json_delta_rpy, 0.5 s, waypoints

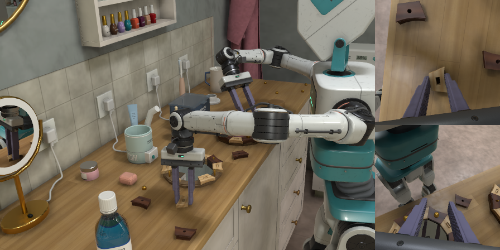R 371 -129 134, -42 49 -76, 76 64 0, 47. L 540 322 16, 0 14 -99, 100 0 0, 32. Base. Camera 276 1338 715, 21 -90 -39, -98 -21 -5

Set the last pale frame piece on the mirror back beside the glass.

{"right": {"position": {"x": 0.2, "y": -0.3, "z": -0.1}}, "left": {"position": {"x": 5.8, "y": -15.8, "z": 51.0}, "rotation": {"roll": -0.5, "pitch": -0.4, "yaw": 9.7}, "grip": 0.19}}
